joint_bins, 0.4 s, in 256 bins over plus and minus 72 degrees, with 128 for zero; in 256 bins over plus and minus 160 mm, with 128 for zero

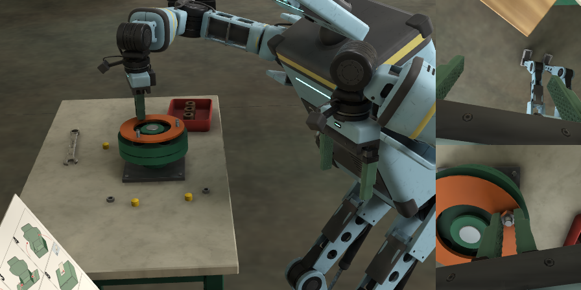R joints 135 56 -96 102 100 -95 56, 508 -310 134, 0 0 -100, -17 -99 0, 16. L joints 157 78 -93 118 -66 115 -134, 362 393 250, 0 0 -100, 0 -100 0, 110. Torso joints 376. Base. Camera 993 1224 817, -38 -82 -44, -90 43 -2

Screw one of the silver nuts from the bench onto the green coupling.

132 127 122 128 130 130 213 18 128 128 128 128 128 128 128 255 128 128 128 128
